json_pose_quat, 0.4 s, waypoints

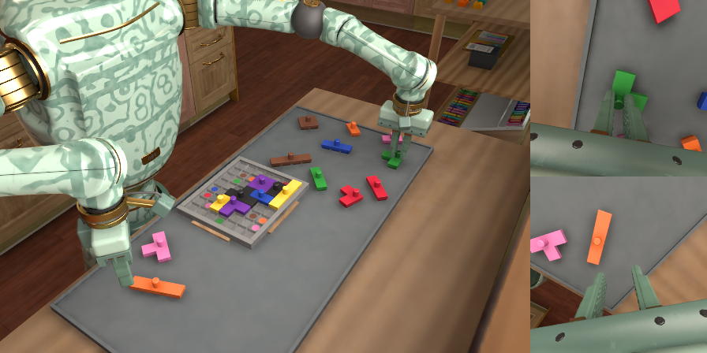R 445 -315 916, 0 0 -100, 78 -62 0, 34. L 654 338 834, 0 0 -100, -100 -6 0, 12. Base. Camera 929 -578 1491, -47 63 -62, 82 57 -3
{"right": {"position": [0.445, -0.315, 0.916], "rotation": [0.002, -0.900, -0.435, 0.001], "gripper": 0.034}, "left": {"position": [0.654, 0.338, 0.834], "rotation": [0.003, 0.728, -0.685, 0.000], "gripper": 0.012}, "base": [0.000, 0.000, 0.000]}

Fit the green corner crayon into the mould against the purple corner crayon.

{"left": {"position": [0.650, 0.330, 0.867], "rotation": [0.004, 0.716, -0.699, -0.001], "gripper": 0.010}}
